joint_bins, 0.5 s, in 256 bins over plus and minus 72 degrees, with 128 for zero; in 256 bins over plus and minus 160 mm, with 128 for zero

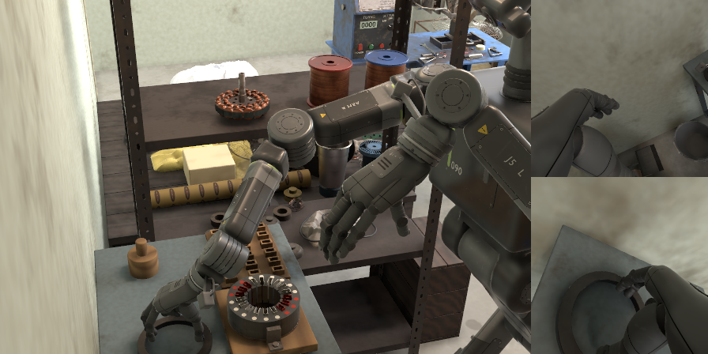R joints 79 9 -108 54 52 -61 90, 640 -99 20, 0 0 -100, 90 -43 0, 77, tips 15 1 124, 24 93 126, 6 93 125, -10 40 66, -21 39 59. L joints 105 55 -62 114 81 -103 54, 424 240 431, 0 0 -100, -100 0 0, 96, tips 15 12 123, 21 -106 124, 4 -106 125, -13 -107 122, -28 -104 102. Torso joints 351. Camera 806 901 964, -29 -81 -50, -94 34 0

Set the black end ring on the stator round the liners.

128 127 124 127 130 130 130 255 128 119 127 128 137 127 128 139 128 128 128 128 128 128 128 129 128 128 127 128 127 128 255 128 128 128 128 128 128 128 128 128 128 128 128 128 128 128 126
